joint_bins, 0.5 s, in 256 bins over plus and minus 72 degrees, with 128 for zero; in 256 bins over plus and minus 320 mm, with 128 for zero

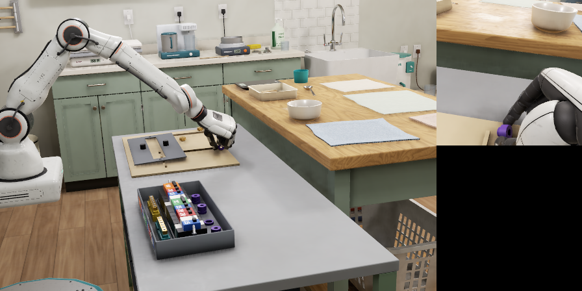R joints 3 34 97 64 24 -52, 777 88 30, 7 48 -87, 99 -16 -1, 7, tips 22 46 177, 22 87 178, 10 62 94, -14 58 84, -30 58 76. Torso joints 405. Base. Camera 339 -1883 605, 20 94 -27, 97 -23 -5

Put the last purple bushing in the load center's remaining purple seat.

126 116 127 77 131 174 0 128 129 128 128 127 128 128 129 127 128 129 127 128 128 127 128 128 128 128
